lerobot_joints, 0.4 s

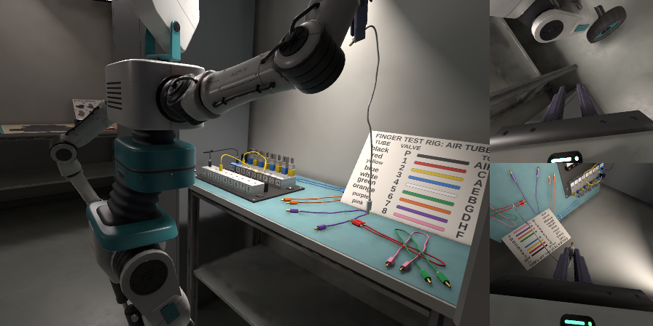R joints 144 77 -81 89 113 -98 57, 416 -399 1382, 70 38 -60, 21 71 68, 12. L joints -52 17 11 73 113 -27 -31, 64 372 513, 49 -19 -85, -77 36 -52, 30. Torso joints 376. Base. Camera -250 -860 1207, 58 78 -21, 81 -59 5
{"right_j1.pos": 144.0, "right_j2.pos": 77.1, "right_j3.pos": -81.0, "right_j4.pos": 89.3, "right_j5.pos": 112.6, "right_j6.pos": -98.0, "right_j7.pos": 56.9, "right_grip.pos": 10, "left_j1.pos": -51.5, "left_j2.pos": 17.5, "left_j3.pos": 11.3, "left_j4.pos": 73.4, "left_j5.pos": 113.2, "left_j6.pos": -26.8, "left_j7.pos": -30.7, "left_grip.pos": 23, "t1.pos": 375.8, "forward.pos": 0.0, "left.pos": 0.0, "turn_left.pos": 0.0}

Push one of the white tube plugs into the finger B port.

{"right_j1.pos": 144.0, "right_j2.pos": 77.1, "right_j3.pos": -81.0, "right_j4.pos": 89.3, "right_j5.pos": 112.6, "right_j6.pos": -98.0, "right_j7.pos": 56.9, "right_grip.pos": 0, "left_j1.pos": -51.5, "left_j2.pos": 17.4, "left_j3.pos": 11.4, "left_j4.pos": 73.4, "left_j5.pos": 113.2, "left_j6.pos": -26.8, "left_j7.pos": -30.8, "left_grip.pos": 23, "t1.pos": 375.8, "forward.pos": 0.0, "left.pos": 0.0, "turn_left.pos": 0.0}
